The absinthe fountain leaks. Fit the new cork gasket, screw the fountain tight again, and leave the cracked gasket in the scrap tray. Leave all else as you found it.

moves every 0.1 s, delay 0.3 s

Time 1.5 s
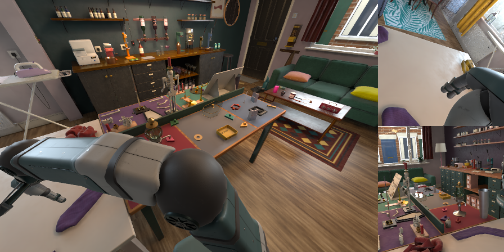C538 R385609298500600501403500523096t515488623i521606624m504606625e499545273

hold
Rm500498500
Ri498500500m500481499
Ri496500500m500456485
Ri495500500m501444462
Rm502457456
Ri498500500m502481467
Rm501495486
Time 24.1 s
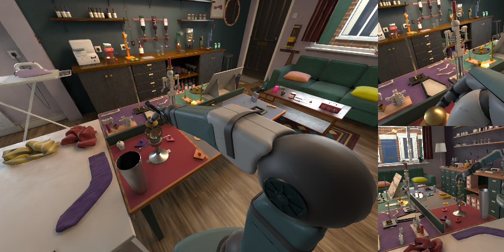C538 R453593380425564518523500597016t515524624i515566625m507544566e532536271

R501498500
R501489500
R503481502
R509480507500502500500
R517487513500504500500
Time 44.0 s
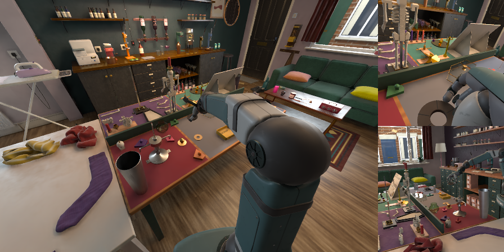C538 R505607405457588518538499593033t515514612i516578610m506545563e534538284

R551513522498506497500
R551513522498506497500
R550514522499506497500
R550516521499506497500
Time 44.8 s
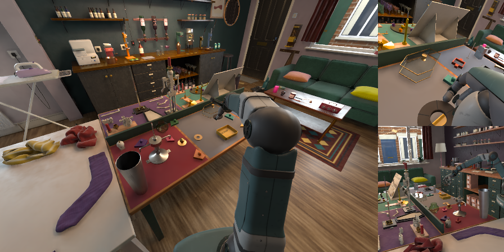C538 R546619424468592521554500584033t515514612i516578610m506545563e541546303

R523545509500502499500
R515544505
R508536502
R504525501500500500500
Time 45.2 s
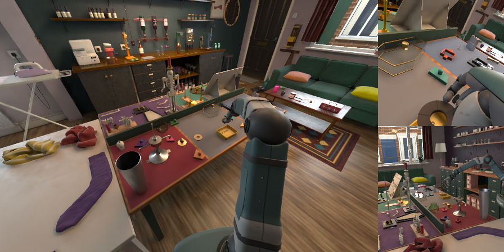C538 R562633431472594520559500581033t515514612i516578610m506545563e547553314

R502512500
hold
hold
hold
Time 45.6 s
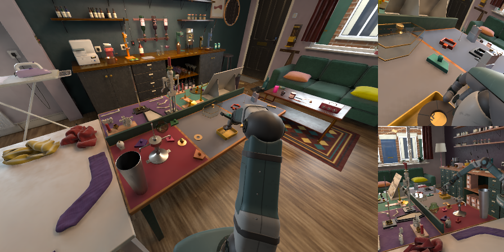C538 R566649433473594520560500580033t515514612i516578610m506545563e550559321

R501506501500500500500
R503513502
R503519502
R501521501
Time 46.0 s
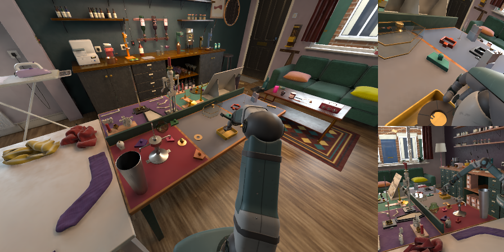C538 R567649433473594520560500580033t515514612i516578610m506545563e550559321

R500519500
R500514500
hold
R501502500
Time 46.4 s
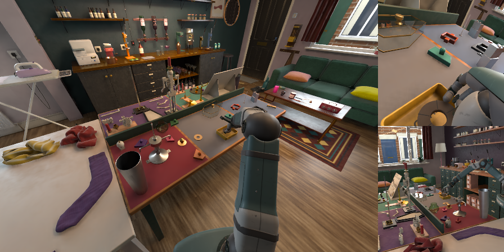C538 R568655433473594520560500580033t515514612i516578610m506545563e551562324

hold
hold
Rt501507499i501493499
Rt500503500i500498500
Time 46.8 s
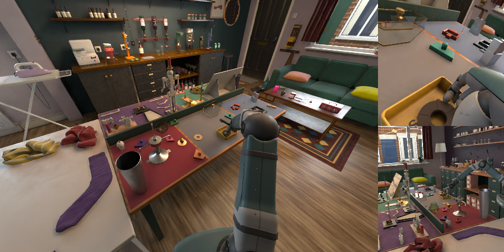C538 R567660433473594520560500580033t515514612i516578610m506545563e551564325

Rt500499502i500501502
Rt500497505i500503505
Rt500496505i500504506
Rt500497502i500504505m500499504
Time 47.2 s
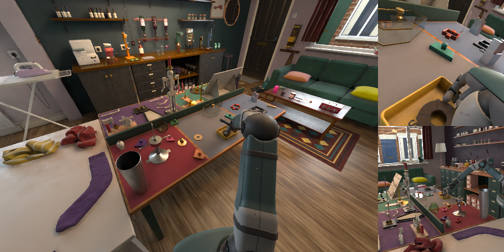C538 R568660433473594520560500580033t516514612i516578610m506545563e551564325

Rt500498500i500503503m500498507
Ri499502502m500498508
Ri499501501m500500506
Rm500501505
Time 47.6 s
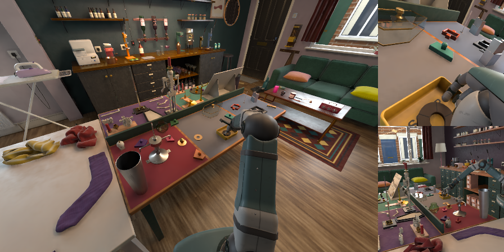C538 R568660433473594520560500580038t515510617i516582615m506545563e551564325

hold
hold
R499490500
R498479499
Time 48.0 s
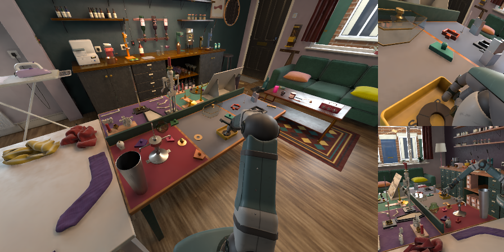C538 R568660433473594520560500580040t515509616i515585618m506543572e551564325

R490471496502500501500
R480472492503500502500t500499502i500501501
R466479488504500504500
R455488484504500506500
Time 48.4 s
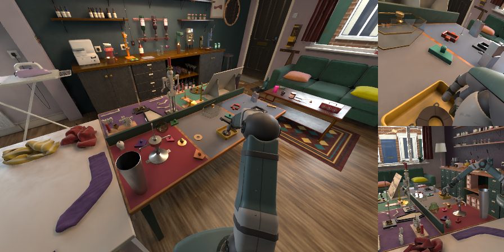C538 R567656433473594520560500580040t515509616i515585618m506544574e550562324

R449494482505499507500
R448495481505499507500
R447496481505498507500
R447497482505498507500
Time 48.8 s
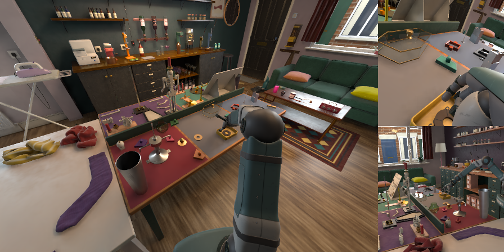C538 R554647429468591526560499580042t515508618i515586619m506544574e545554316

R452504486504497506500
R458512492503497505500
R470517498501498504500
R482517501500498502500
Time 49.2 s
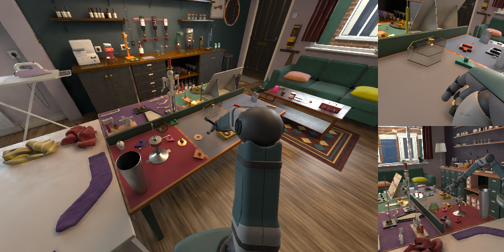C538 R535645422460586531559498581042t515508618i515586619m506544574e538549309

R492510502
R497504501
hold
hold
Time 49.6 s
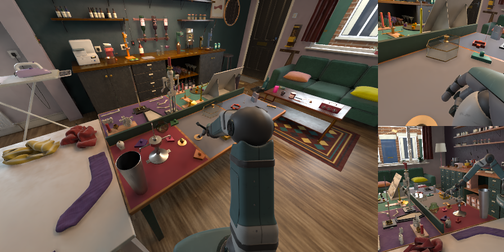C538 R520651419453582533556499583042t515508618i515586619m506544574e534551312

R497505502
R493511505500499500500
R490518507500498500500
R490521506
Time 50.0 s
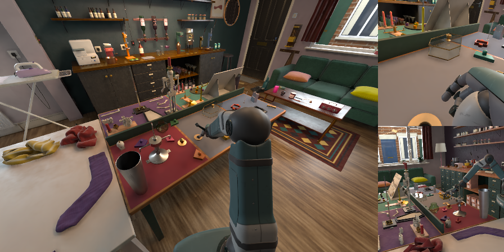C538 R519652420453582532555499583042t515508618i515586619m506544574e534551312

R493518504
R497514502
R499510501
R500508500
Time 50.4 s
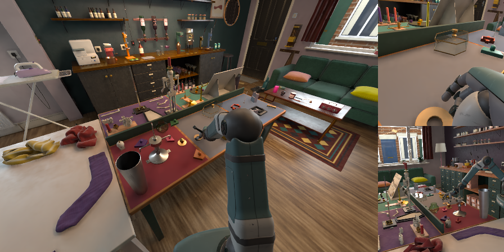C538 R515659422452582531554499584042t515508618i515586619m506544574e533555317

hold
R501506500500500499500t498499500
Rt499508492i501488489
Rt499512489
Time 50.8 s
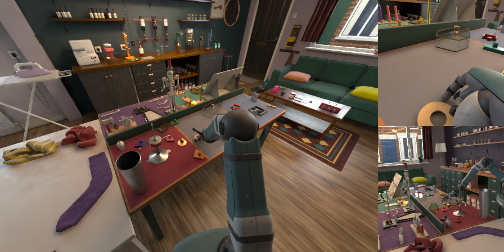C538 R514662423452582532554499584041t517508618i515586619m506544574e532558321

R501504500500500500500t498510494i500494496
Rt498500503i500501505m500500499
Rt498499505i500497506m500500497
Rt499503499i500496498
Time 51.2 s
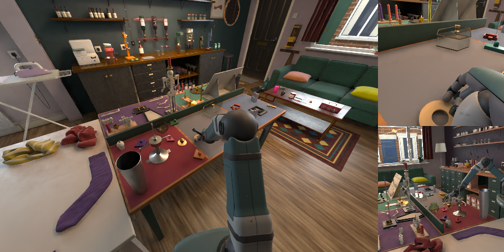C538 R514664422452582531553499585032t518515611i516580610m506544574e532558321

R500501500m500500497
R500498500i500497496
R500495500
R500492500i500496499m500500499
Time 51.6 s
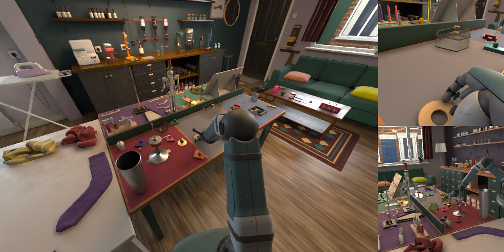C538 R515663423452582532553499585032t517514613i516579613m506544571e532558321

R500489500t500504499
R500487500t500505499i500495499m500500498
R500489500t501506499i501494499
Rt501507499i501493499
